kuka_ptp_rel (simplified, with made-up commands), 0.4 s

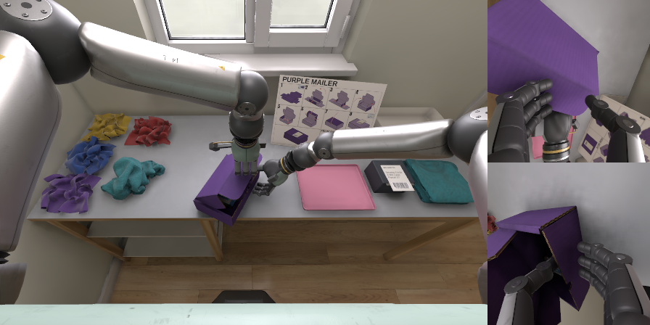R joints 86 34 -124 92 -18 12 -89, 545 -42 820, 7 63 -77, -50 -65 -58, 28, tips 0 -23 144, 23 22 146, 0 22 146, -23 22 146. L joints 107 7 -113 101 -68 -5 4, 542 -6 965, 30 1 -95, 95 2 30, 50, tips 0 35 145, 23 -33 147, 0 -33 147, -23 -33 147. Torso joints 761. Base. Head 0 52. Camera 130 -2 1480, 61 0 -79, 0 -100 0

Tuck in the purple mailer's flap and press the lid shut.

R: PTP_REL {A1 0.77, A2 -1.81, A3 -0.23, A4 -1.14, A5 -2.52, A6 0.77, A7 1.03}
R: GRIP(27.6)
L: PTP_REL {A1 0.01, A2 -0.04, A3 0.02, A4 0.02, A5 -0.03, A6 -0.01, A7 0.06}
L: GRIP(49.8)
